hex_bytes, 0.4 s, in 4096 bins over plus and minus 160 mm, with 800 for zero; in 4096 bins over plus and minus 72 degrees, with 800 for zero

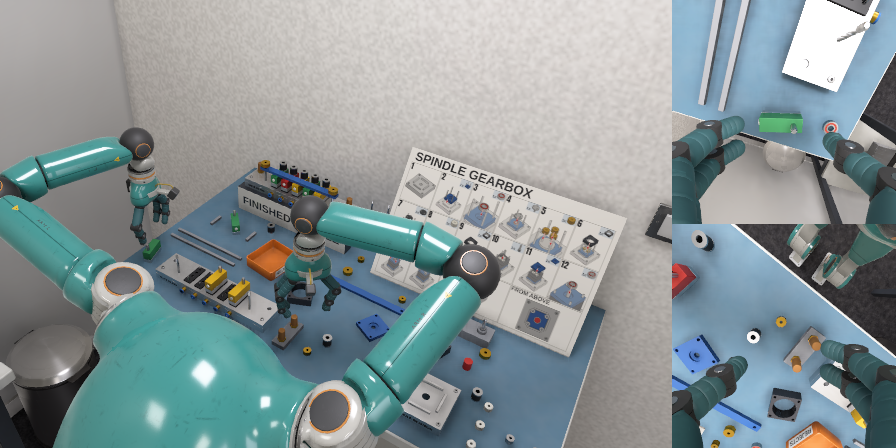R -3 878 841, 1 100 0, -99 1 -15, 64, tips 0 -41 145, 12 40 147, -12 40 146. L -389 918 1116, 1 100 -1, -25 0 -97, 69, tips 0 43 146, 12 -42 147, -12 -42 147. Base. Camera 1014, 4 62 79, 100 -7 0

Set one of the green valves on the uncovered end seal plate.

8008008008008008007D980080080080080080080080080077F7D89297FD8017EF73B800800800800800800800800800800800800
